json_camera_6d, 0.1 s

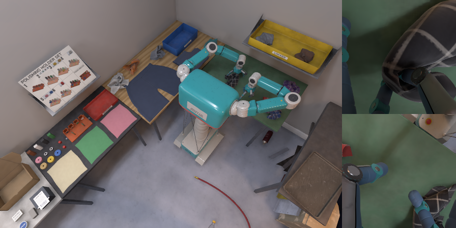R 648 -171 1602, 8 46 89, -59 -69 41, 41, tips 0 -27 123, 96 0 108, 0 27 123, -92 0 112. L 625 -371 1817, 8 44 90, -11 90 -43, 0, tips 0 -1 123, 75 0 122, 0 -8 128, -75 0 122. Base. Camera 2350, -8 -45 -89
{"right": {"position": [0.648, -0.171, 1.602], "rotation": [-0.802, 0.558, -0.212, -0.591, -0.694, 0.412], "gripper": 0.041, "thumb": [0.000, -0.027, 0.123], "index": [0.096, 0.000, 0.108], "middle": [0.000, 0.027, 0.123], "ring": [-0.092, 0.000, 0.112]}, "left": {"position": [0.625, -0.371, 1.817], "rotation": [0.991, 0.067, -0.119, -0.112, 0.896, -0.430], "gripper": 0.000, "thumb": [0.000, -0.001, 0.123], "index": [0.075, 0.000, 0.122], "middle": [0.000, -0.008, 0.128], "ring": [-0.075, 0.000, 0.122]}, "base": [0.000, 0.000, 0.000]}

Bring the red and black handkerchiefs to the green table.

{"right": {"position": [0.642, -0.172, 1.606], "rotation": [-0.775, 0.591, -0.223, -0.626, -0.670, 0.399], "gripper": 0.041, "thumb": [0.000, -0.027, 0.123], "index": [0.096, 0.000, 0.109], "middle": [0.000, 0.027, 0.123], "ring": [-0.096, 0.000, 0.108]}, "left": {"position": [0.634, -0.375, 1.830], "rotation": [0.991, 0.066, -0.120, -0.112, 0.897, -0.428], "gripper": 0.000, "thumb": [0.000, -0.025, 0.102], "index": [0.075, 0.000, 0.122], "middle": [0.000, 0.036, 0.090], "ring": [-0.076, 0.000, 0.122]}, "base": [0.000, 0.000, 0.000]}
